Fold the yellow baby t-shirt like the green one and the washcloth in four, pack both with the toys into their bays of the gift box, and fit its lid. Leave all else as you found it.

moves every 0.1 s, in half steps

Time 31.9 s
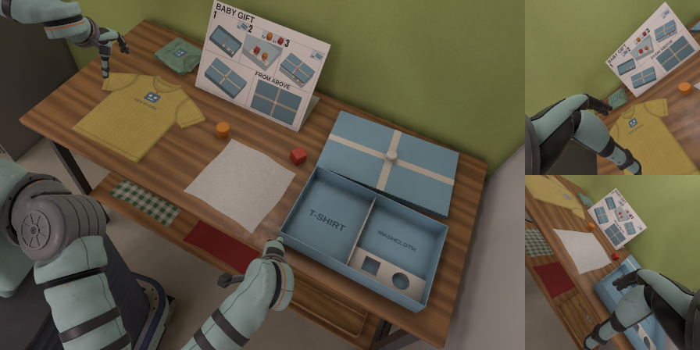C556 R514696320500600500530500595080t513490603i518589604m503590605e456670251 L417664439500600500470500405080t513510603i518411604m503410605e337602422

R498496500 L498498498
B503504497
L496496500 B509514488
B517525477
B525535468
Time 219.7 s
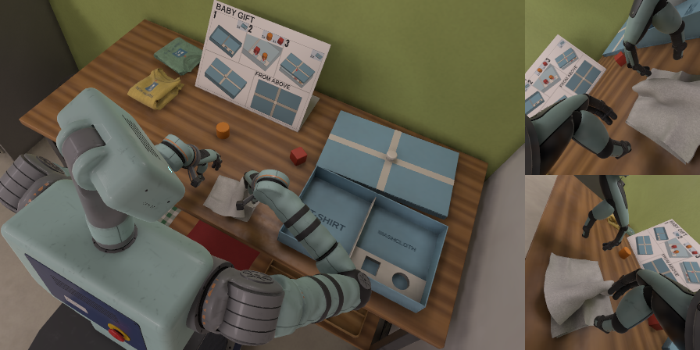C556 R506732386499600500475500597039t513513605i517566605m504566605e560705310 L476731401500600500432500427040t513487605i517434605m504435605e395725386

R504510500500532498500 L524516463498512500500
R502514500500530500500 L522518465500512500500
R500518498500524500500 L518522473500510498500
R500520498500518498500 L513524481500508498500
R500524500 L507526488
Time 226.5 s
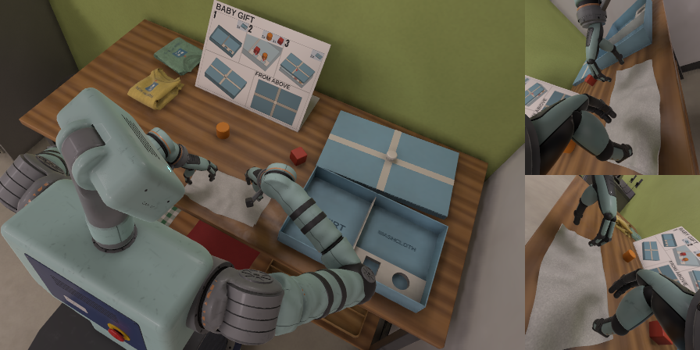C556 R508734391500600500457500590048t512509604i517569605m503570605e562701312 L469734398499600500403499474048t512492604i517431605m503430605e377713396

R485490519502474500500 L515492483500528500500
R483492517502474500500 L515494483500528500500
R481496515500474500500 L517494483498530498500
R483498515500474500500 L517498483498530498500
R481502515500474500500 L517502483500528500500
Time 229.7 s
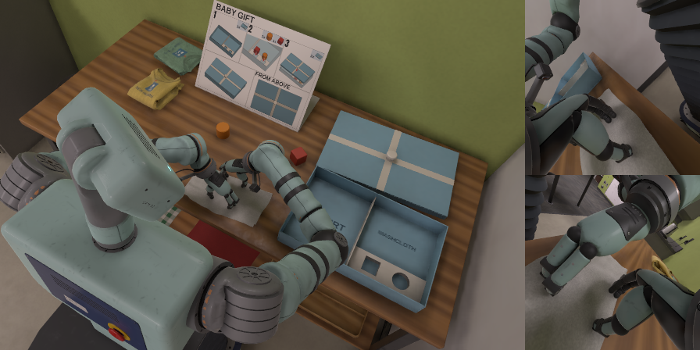C556 R493744403500600500411500545048t512509604i517569605m503570605e549702331 L484744386500600500411500545048t512492604i517431605m503430605e393713400

R498502498 L498502498
hold
R500502498i501500500 L500500498500498500500
hold
L498502500
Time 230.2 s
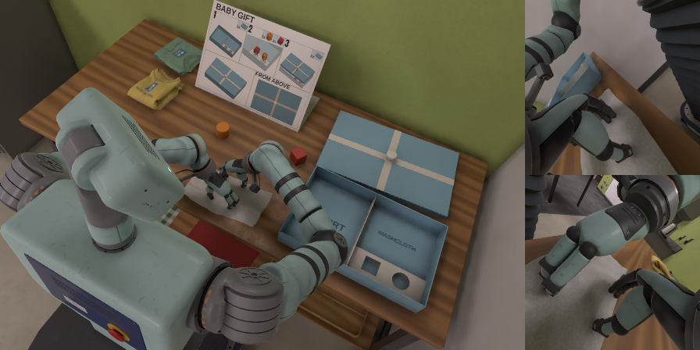C556 R493744403500600500411500545048t512509604i518569605m503570605e549702331 L484744386500600500410500544048t512492604i517431605m503430605e393714399

Rm501500501 Lt501499500
R500504498t501500501 Lt501499501
Ri500501501 Li501500500
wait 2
Ri500501500
hold
Rt500501499i500499499m500497500 Lt501498500i500503500m500503500
Rt500503500i500496500m500495500 Lt501496500i500505500m500505500
R500502496t500504500i500495500
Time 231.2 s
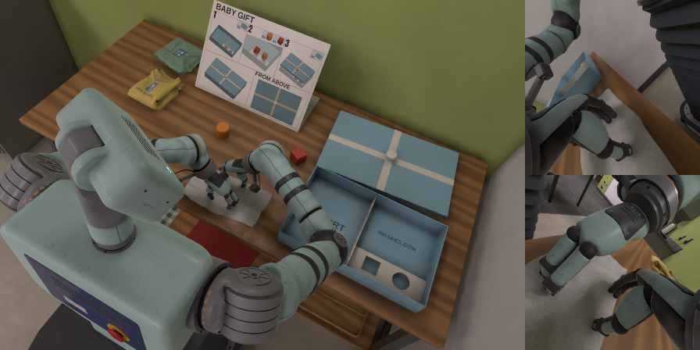C556 R493744404500600500411500545047t513509605i518568605m504569605e549702331 L484744386500600500410500544046t512491605i518432605m503432605e393714400

R500502496t500505500i500495500m500495500 Li500505500m500505500
R500504498i500495500m500495500 Lt500495500i499505500m500505500
Rt500504500i500494500m500495500 Lm500505500
Rt500505500m500495500 Li500505500m500505500
R500502498i500494500m500495500 Lt500495500i500504500m500505500
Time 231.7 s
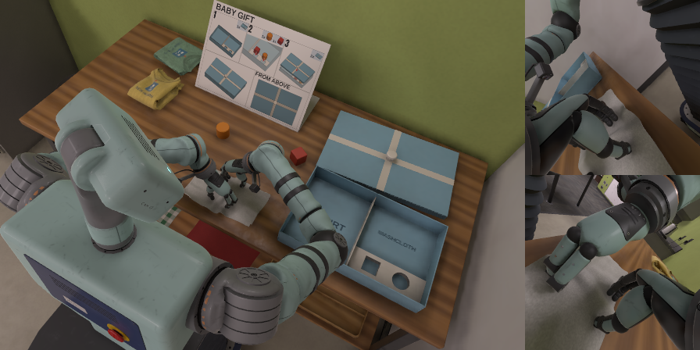C556 R493744403500600500411500545037t513513605i518563606m504562605e549702331 L484744386500600500410500544037t512488605i517438605m503438605e393713400

Rt500505500i500494500m500495500 Li500505500m500505500
Rt500505500i500494500m500495500 Lt501495500i500505500m500505500
Rt500506500i500494500m500495500 Lt501494499m500505500
Rt500506500i500493500m500495500 Li500505500m500505500
Rt500506500i500493500m500495500 Lt500494500i500505500m500505500
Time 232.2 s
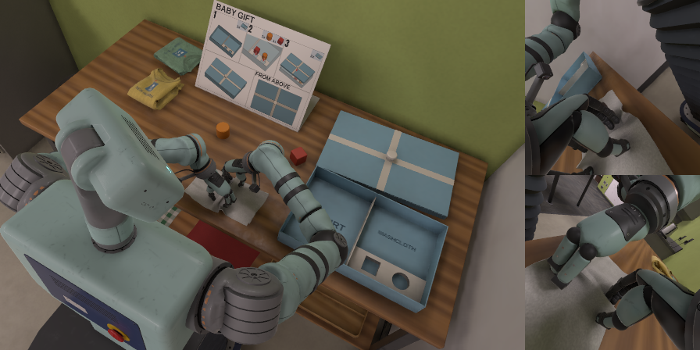C556 R493744403500600500411500545023t513519605i518555606m504554605e549702331 L484744386500600500410500544025t513483604i518445605m503446605e393713400

Rt500506500i500493500m500495500 Lt500495500m500505500
R500504498t500506499i500493499m500495500 Lt500496500i500505500m500505500
Rt500507499i500492499m500495500 Lt500494500i500505500m500505500
Rt500507499i500492499m500495500 L500504498i500505500m500505500
R502502498i500493499m500495500 Lt500494500i500506500m500505500
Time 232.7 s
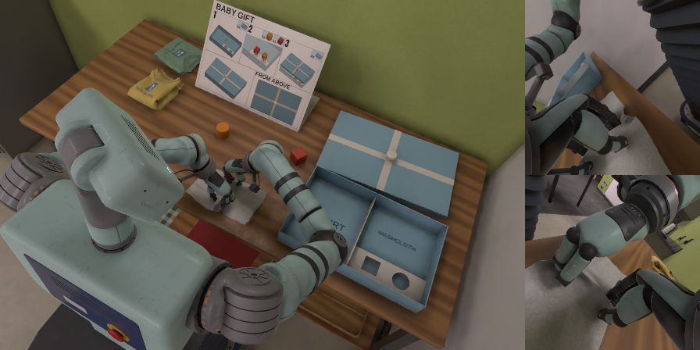C556 R493744403500600500411500545009t513525605i518546606m504548606e549702331 L484744386500600500410500544014t512479605i518451606m503452605e393714400

Rt500506500i500493499m500494500 Lt501493500i500506500m500505500
Rt500506500i500494499m500494500 Lt501493500i500507500m500506500
R500504498t500507499m500494499 L498504500t501492499i500508498m500506499
R500504498t500507498i499496498m500497498 Lm500506500
Rt501515495i498492496m500495497 Lt501490498i499506498m500503499
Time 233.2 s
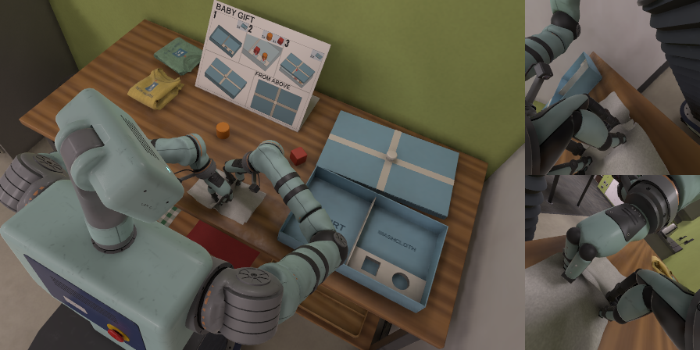C556 R493744403500600500411500545002t513527605i519541605m504542606e549702331 L484744386500600500410500544002t512474605i518460605m503459606e393713400

R500502498t502521492i498488494m500494496 L500502498t502483495i499509496m501505497
Rt502523491i498486494m500493496 Lt503476492i498513494m501507496
hold
L498504498t503477491
R502502500
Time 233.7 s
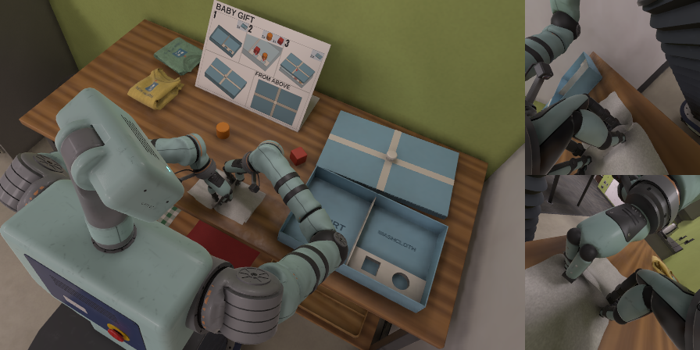C556 R493744403500600500411500545000t512528605i517539605m503542605e549702331 L484744386500600500410500544000t512473605i518460605m503459606e393713400

Lt503476491
Lm501508496
hold
hold
hold
R502496498 L498496498
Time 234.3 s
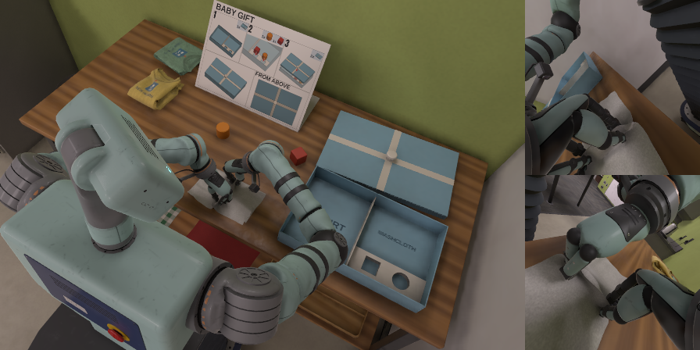C556 R493744403500600500411500545000t512528605i517539605m503542605e549702331 L484744386500600500410500544000t512473605i518460605m506460606e393713400

R502488498 L498488498
R502474500502498500500m501494497 L500476498500502500500
R500462500 L498464498
R500458498 L498460498
R500458498 L498458500
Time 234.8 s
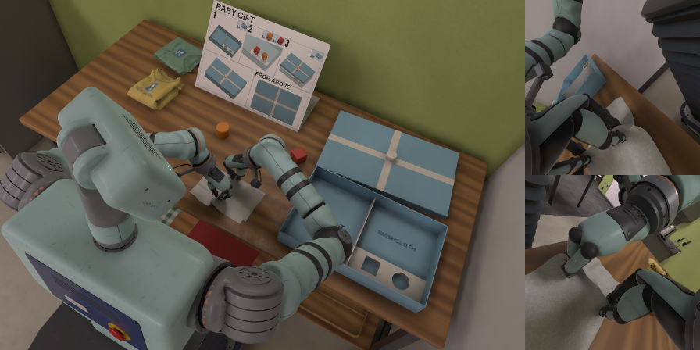C556 R493737403500600501410500545000t512528605i517540605m504540604e551699332 L484737386500600500411500545000t512473605i518461604m506459606e394710403

R498458500 L496458500
R496458500 L496458500
R494456502 L496458502
R494456504 L494458502e501482514
R492460504 L490460503
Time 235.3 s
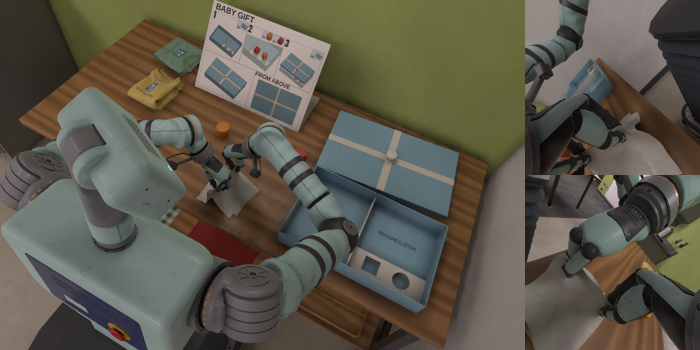C556 R492726404500600501410500544000t512528605i517540605m504540604e553692335 L483726387500600500411500545000t512473605i518461604m506459606e394703408

R488462505 L488462505500500498500
R483466509498500496500 L484466507498500496500
R479470509 L479472509
R481476509498500496500 L481478509498500498500
R488484505 L486484505498500498500
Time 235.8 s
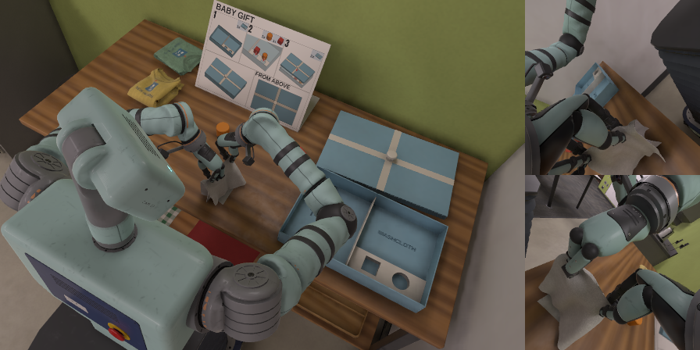C556 R488718407503600499411503545000t512528605i517540605m504540604e551686341 L479718389503600499411503545000t512473605i518461604m506459606e390699411

R494490502
L498496498
L500498498500500500500
hold
hold
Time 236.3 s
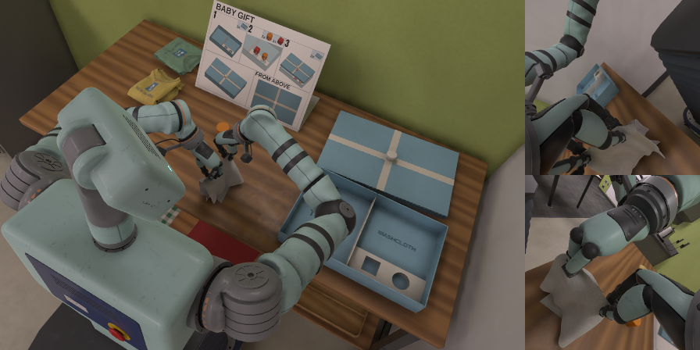C556 R487717407503600499411503545000t512528605i517540605m504540604e551685342 L478717390503600499411504545000t512472605i518461604m506459606e389698411

hold
hold
hold
hold
hold
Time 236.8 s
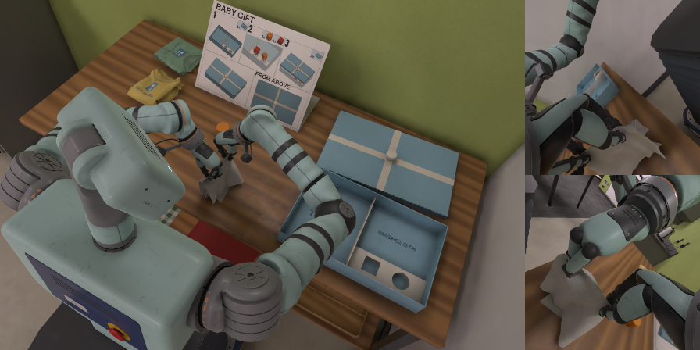C556 R487717407503600499411503545000t512528605i517540605m504540604e551685342 L478717390503600499411504545000t512472605i518461604m506459606e389698411

hold
hold
hold
hold
hold
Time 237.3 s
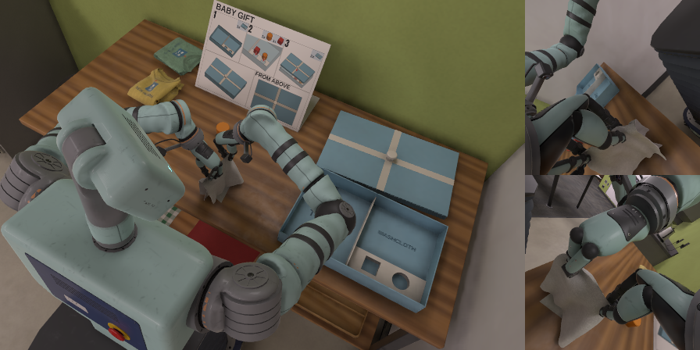C556 R487717407503600499411503545000t512528605i517540605m504540604e551685342 L478717390503600499411504545000t512472605i518461604m506459606e389698411

hold
R496500500 L498500500
R494502502500500498500 L494502502500500498500
R492506504498500496500 L490504501498500498500
R488508505 L488508503498500498500
R484510507498500496500 L486512507498500496500
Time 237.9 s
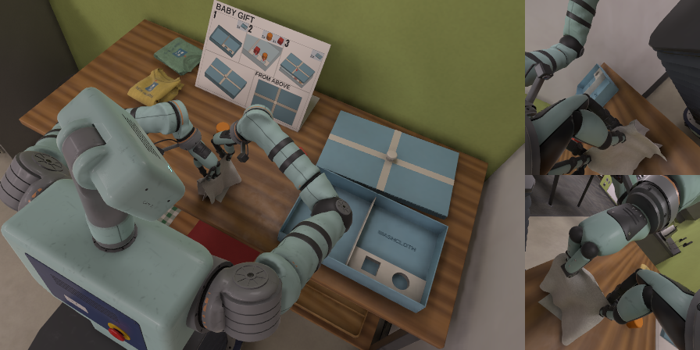C556 R485719408505600498411505545000t512528605i517540605m504540604e549685344 L476719391505600498411505545000t512472605i518461604m506459606e386700410

R482512507498500496500 L481512509498500494500
R479512509498500496500 L477512511498500494500
R477512511498500494500 L477512511498500496500
R477512513498500494500 L477514511496500496500e473516480
R475510513496500494500 L475512513496500494500e471518478
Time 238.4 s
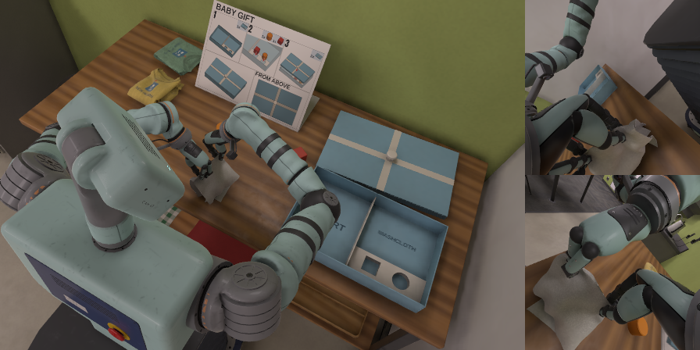C556 R480723412510599495411511544000t512528605i517540605m504540604e542685349 L470723394510599495411511545000t512472605i518461604m506459606e377703405

R475510511496500494500 L475510511498500494500e471512480
R477510511498500494500 L475512511498500494500
R477510511498500494500 L477512511496500494500
R477514511498500494500 L477514511496500494500
R479514511498500494500 L479516511496500494500
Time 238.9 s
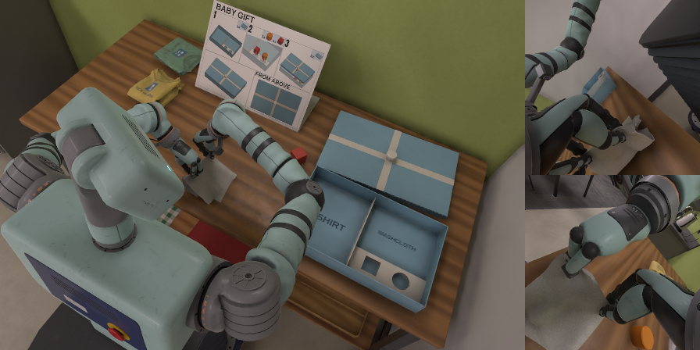C556 R473727415516598492412518544000t512528605i517540605m504540604e533684354 L464727398516598492412518545000t512472605i518461604m506459606e369706399

R479514511498500492500 L479516511496500494500
R479516511496500492500 L479516511496500494500
R479516511496500492500 L479516511498500494500
R479514511498502494500 L479516511498500494500
R479516511498502494500 L479516511496498494500
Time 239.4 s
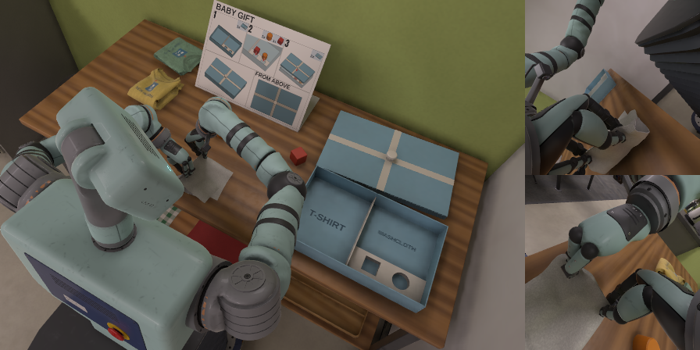C556 R467732419523597488414525544000t512528605i517540605m504540604e523683359 L458732402523597489414526544000t512472605i518461604m506459606e363709393

R479516509498500494500 L479518509496500494500
R481516509498500494500 L479518509498500494500
R481514511498500494500 L481516509498500496500
R481514509498500494500 L483514509498500496500
R486512505498498496500 L486512507498500496500
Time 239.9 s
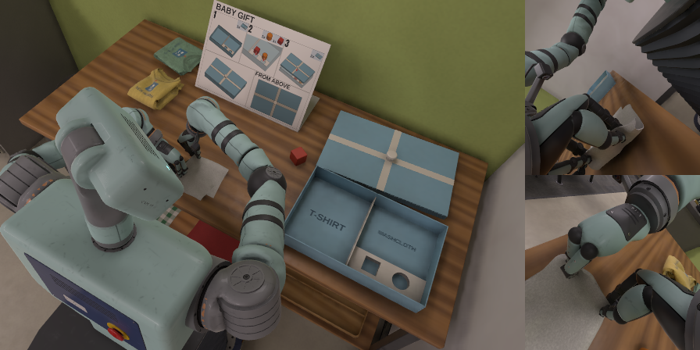C556 R462738422528595485415532543000t512528605i517540605m504540604e512683361 L453738405528595486415532543000t512472605i518461604m506459606e359711388

R490508503500498496500 L490510505498500496500
R492504504500500496500e478488505 L492506504
R496502502e482486505 L494504502500500498500
R498500500e490494501
hold
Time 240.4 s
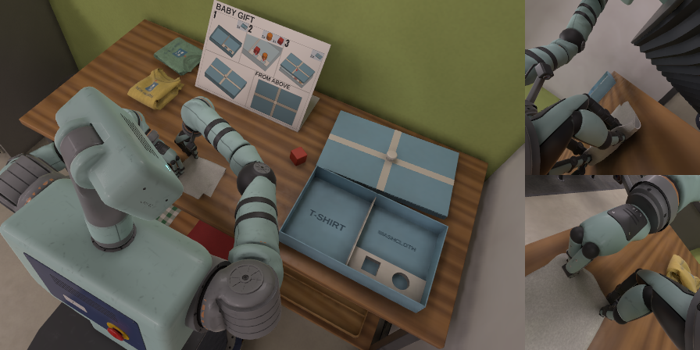C556 R460740424531594485416534542000t512528605i517540605m504540604e507681362 L450740407531594485416535542000t512472605i518461604m506459606e358712386

hold
hold
hold
hold
R502496496
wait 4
Rt502518494i499492497m500499499 Lt502481493i499508496m497505496
R498498498t501502498i501508501m499512501e496492502 L498498498t501497498i500489502m497491500
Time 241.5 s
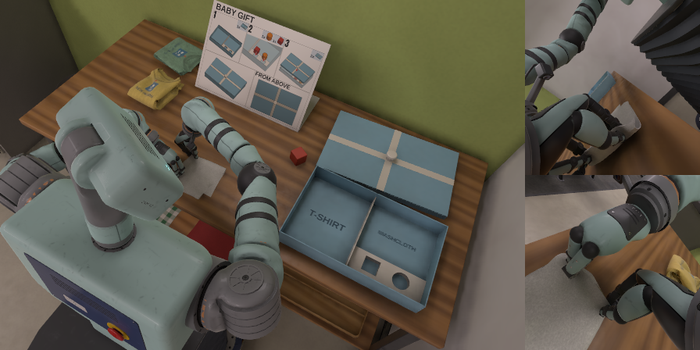C556 R460740424531594485416534542000t512529605i517540605m504541604e507681363 L450740407531594485416534542000t512472605i519460605m504459606e358712386

R496498500502500502500t500485500i501525502m499526502e496490504 L496498500500500502500t501514500i500478502m498476500
R496496500t500480500i501527500m500522501e494492502 L494496502t501520500i499472501m500473500
R496496500502500504500t500479500i500523499e494494502 L494496502t500520500i499479499
R494498500t500489500m500509499e494496502 L494498502i499487499m500490499
R494498500502500504500e492496502 L494498502500500502500t500504499
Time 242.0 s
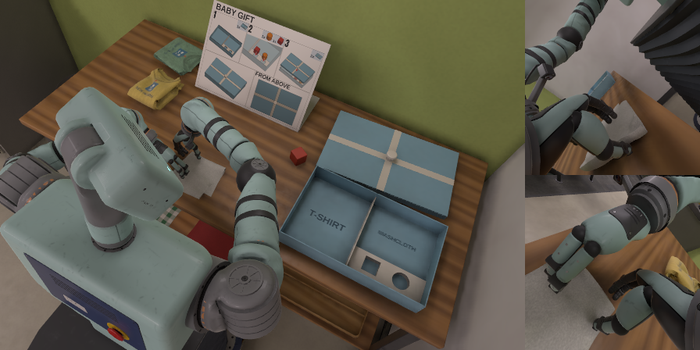C556 R458740425528595486415531543046t513509605i517569605m503566605e507679363 L449740408530594485416534542047t513491604i518431606m504431605e357711386

R494498502502500504500t500499500i500501500e492494502 L494498502t500501500i500498500
R494496502502500502500m500502500e492494502 L494498502502500502500
R492498500502500502500e492496502 L492498502
R494496500502500504500e492496502 L492498502
R494496500502500504500e492496500 L494498502500500502500
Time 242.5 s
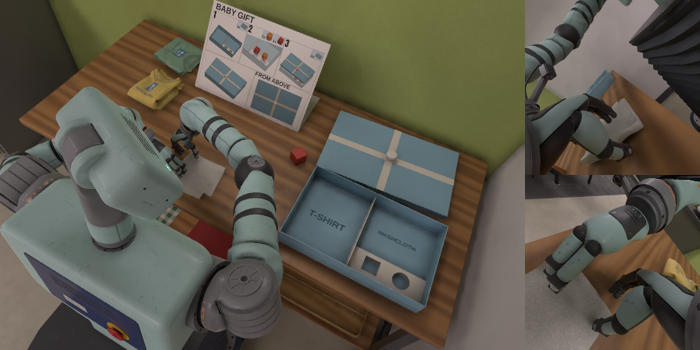C556 R456740426525596487414528543048t513509605i517570605m503569605e505677364 L446741409529595485415532543048t513491604i518431606m503430605e356710386

R494498500502500504500e492496502 L494498502
R494498502502500504500e490496499 L494498502
R494498502e490496499 L494498502
R496496500502500502500e494496502 L494496502502500502500
R496496498502500502500e496496500 L496498500
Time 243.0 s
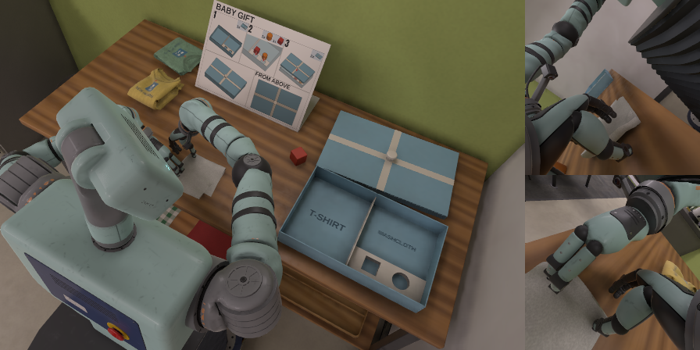C556 R454741427522597489413525543048t513509605i517570605m503569605e504676364 L444741410527595486415531543048t513491604i518431606m503430605e355709386

R498494498502500502500e494496500 L498496500
R494492500504500504500e494496500 L494492502502500504500
R490486503506500508500e498494502 L490486503504500508500
R490478503505500510500e506488502 L488480503507500512500
R492474502505500514500e516486503 L490474503509500517500
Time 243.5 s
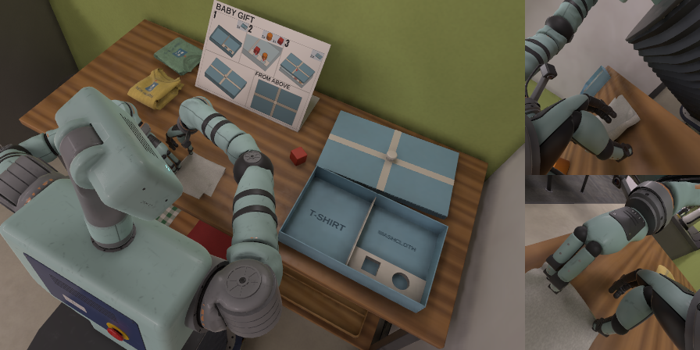C556 R451738429516598492412517544048t513509605i517570605m503569605e505673365 L442738411520597489413523544048t513491604i518431606m503430605e354705388

R496472500507500514500e526488501 L494470502509500519500
R502468498507500514500 L498468500509500519500
R502466496507500514500 L500466498509500519500
R502468496507500512500 L500466498509500517500
R502472496505500510500 L500472496507500514500e509480521
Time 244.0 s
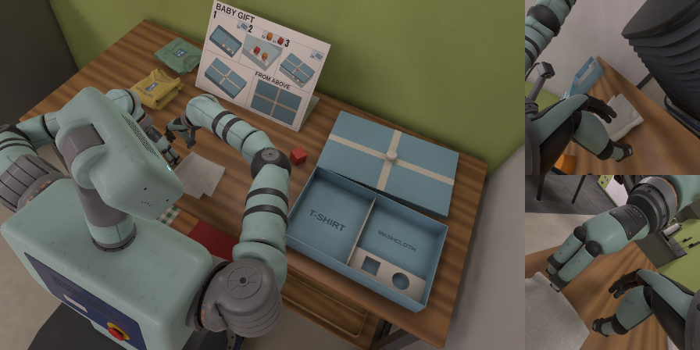C556 R451730429503600499411503545048t513509605i517570605m503569605e514670364 L441730412503600498411504545048t513491604i518431606m503430605e353696396

R502476496504500508500 L500478496505500510500
L500486498
R500494496500500502500
hold
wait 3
L502496496
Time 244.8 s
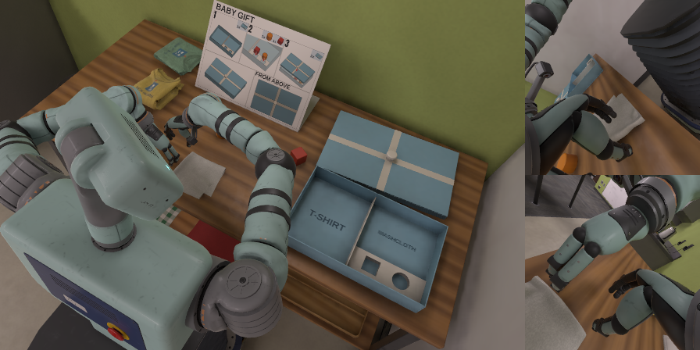C556 R451728429500600500411500545048t513509605i517570605m503569605e517670364 L440728412500600500411500545048t513491604i518431606m503430605e354694398

hold
hold
hold
R506502494500500498500t500505500i500495500m500495500 L506502492t500494500i500505500m500505500
R513508489498500496500 L511508489498500498500
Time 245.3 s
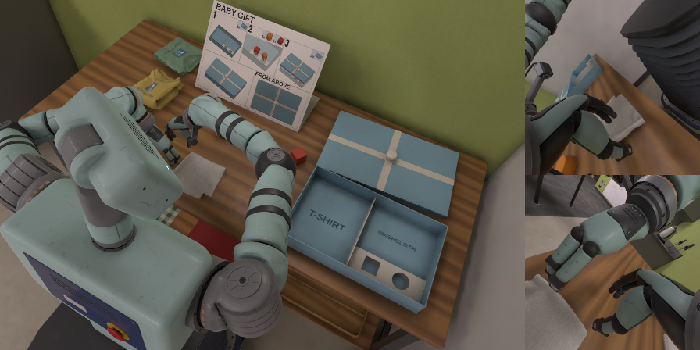C556 R452729429501600500411501545044t513511605i517567605m503567605e517670364 L441729411500600499411501545043t513489604i518433606m503432605e355694398

R517514487498500496500t500505500i500495500m500495500 L515514485496502494500i500505500m500505500
R517518485498500494500i500498500m500499500 L517518485498502492500t500497500m500501500
R517522485496500494500t501509499i500495499m500497499 L517520487498500494500t501491499i500506499m500503499
R513524487496500494500t500501500i500499500m500499500 L513524487496500494500t500499500i500502500m500501500
R511524489496500494500t500507499i500494499m500496499 L511526487496500494500t500501500i500499500
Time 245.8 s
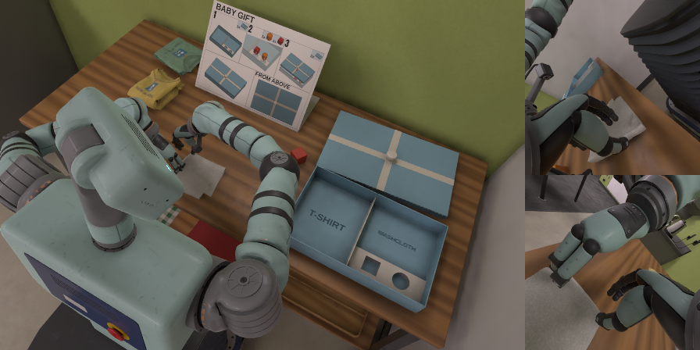C556 R456735425507600497411507545032t513517604i517562605m503563605e519671363 L446735408507600496411508545031t513482604i518439605m504436605e357701395

R509524488496500492500t500497500i500502500m500501500 L509524488498500494500
R507520490m500501500 L506522492498500494500
R504514494498500496500 L504516494
R504508496 L502506494500498498500
R502500496 L502500496
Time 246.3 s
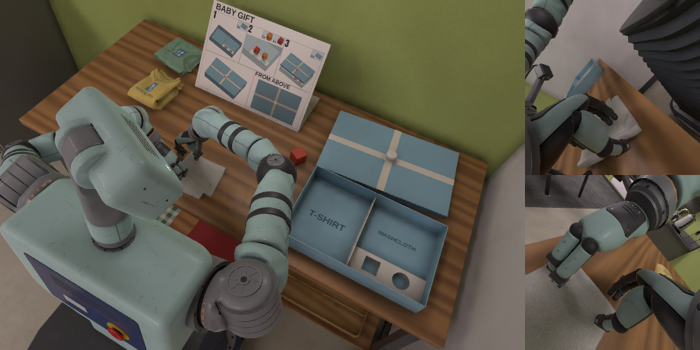C556 R458740424511599494411512545036t513515604i517564605m503564605e518674363 L447740407511599495411512545036t513484604i518436605m504436605e357705392

L500498498500500500500
L500496498
hold
hold
R500500496 L500500498
R498504498 L500504498
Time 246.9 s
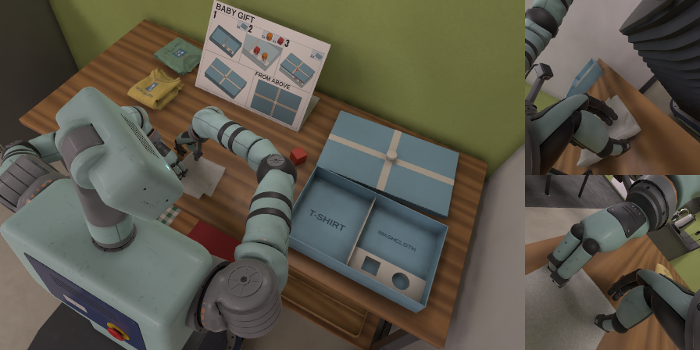C556 R457741424511599495411512545036t513515604i517564605m503564605e518674363 L447741407510599494411512545036t513484604i518436605m504436605e357706392

R498504498 L502504498
R498504498 L502504498
R500504498 L500506498
R500504496 L500504498500500498500
L500500498
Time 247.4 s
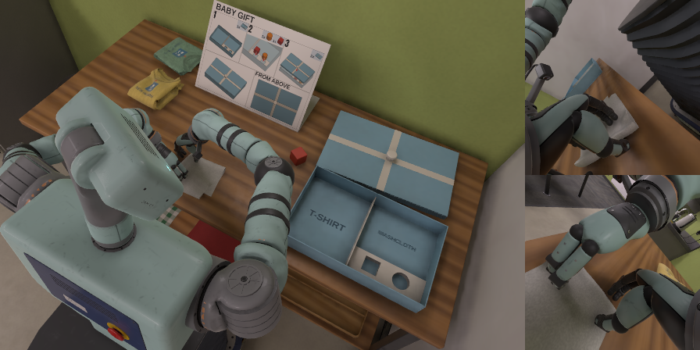C556 R457743424511599495411512545036t513515604i517564605m503564605e517675363 L447743407511599494411513545036t513484604i518436605m504436605e358707391

hold
hold
R500498498
L502500496
R502500496
R502500496 L500498498
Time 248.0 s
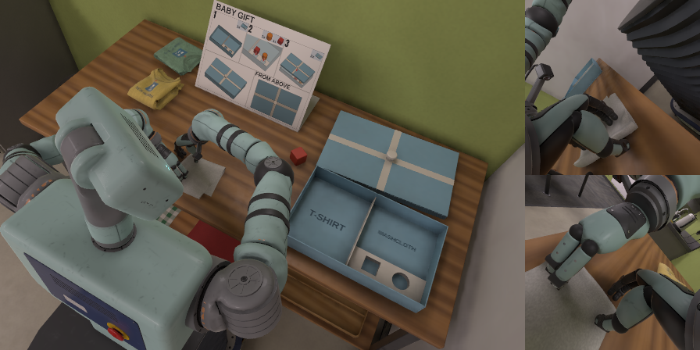C556 R457743424511599495411512545036t513515604i517564605m503564605e516676363 L447743407511599494411513545036t513485604i518436605m504436605e358707391

L500498498
R500498498 L500500498
R500500496 L502502496
R502500496
hold
R502500498i501500501
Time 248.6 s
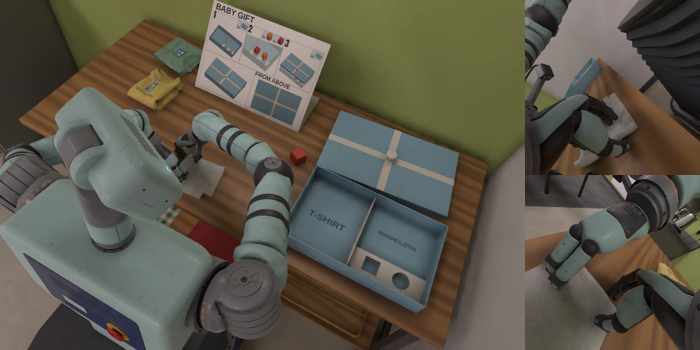C556 R457744424510599495411512545036t513515604i517564605m503564605e516676363 L447743407511599495411512545036t512485604i518436605m504436605e358707391

R502502498
hold
hold
R502502496t500505500i500495500m500496500 Lt500495500i500505500m500505500
R504502494 L504502496
R506500494i500495500m500496500 L506500494i500505500m500505500
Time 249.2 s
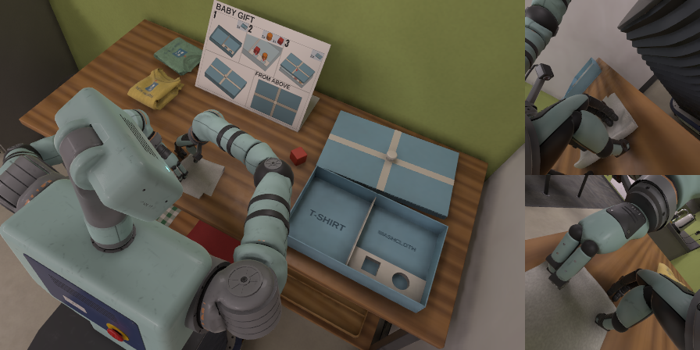C556 R457744424510599495411511545031t513518604i518561605m503561605e517676363 L447743407511599495411512545032t512484604i518439605m504439605e358707391

R508500494t500504500i500495500m500496500 L508500492i500505500m500505500
R506500494i500495500m500496500 L510500495t501496500i500505500m500505500
R506500494t500503500i500495500m500496500 L508500494t501496500i500505500m500505500
R506500494t500503500i500494500m500496500 L508498494t500496500i500506500m500505500
R506500494t499503500i500494500m500496500 L508500494t500495500i500506500m500505500
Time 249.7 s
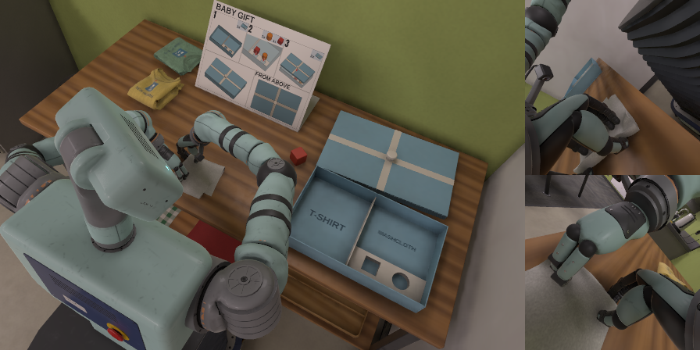C556 R458744424510599495411512545020t513522604i518555606m503555605e518676362 L449743406511599494411512545021t513480604i518447606m504446605e359708391

R506500494t499504500i500494500m500496500 L506500494t500495500i500506500m500505500
R506500494i500494500m500496500 L506500494t500495500i500506500m500505500
R506500494t500504500i500494499m500496500 L508500494t500495500i500506500m500505500
R506502494t500504500i500494499m500496500 L508500492t500495500i500506500m500505500
R506502494t500504500i500494500m500495500 L506500492t500494500i500506499m500505500
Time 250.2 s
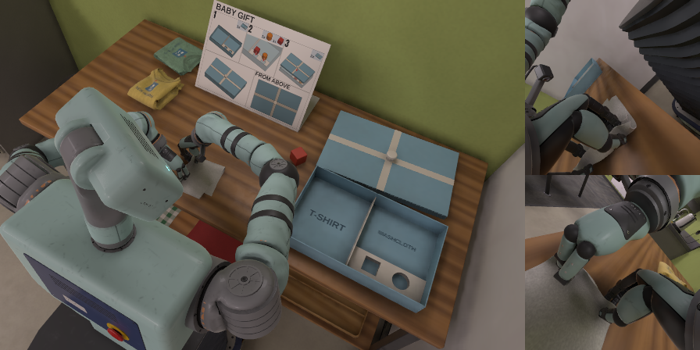C556 R459744423510599495411512545009t513527604i518547605m503550605e519676362 L451744405511599494411513545008t512476605i518455606m504454605e360709391

R506500494t500505500m500495500 L506500494t500493500i500507498m500505500
Rt500506500i500493499m500495500 L506500494t501492499m500506499
Rt500506500i500492498m500494500 L504502496t501496499m500506499
Rt500503499i500496499m500494499 Lt502488497i499504498m500503498
R502502496m500493499 Lt502480494i498509496m500504497
